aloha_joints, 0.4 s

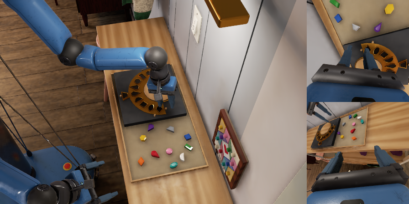R joints 17 -5 108 51 -81 132, 498 -161 989, 49 65 -58, 64 -72 -28, 94. L joints -3 23 85 1 -97 91, 612 186 978, 19 -2 -98, -98 3 -19, 36. Torso joints 787. Base. Camera 752 -556 1981, -15 58 -80, 97 25 0
[-0.049, 0.403, 1.488, 0.016, -1.698, 1.592, 0.38, 0.288, -0.093, 1.877, 0.888, -1.417, 2.297, 1.00, 0.787, 0.000, 0.000, 0.000]

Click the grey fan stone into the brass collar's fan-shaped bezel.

[-0.237, 0.519, 1.245, -0.304, -1.632, 1.305, 0.38, 0.289, -0.093, 1.877, 0.889, -1.418, 2.296, 1.00, 0.787, 0.000, 0.000, 0.000]
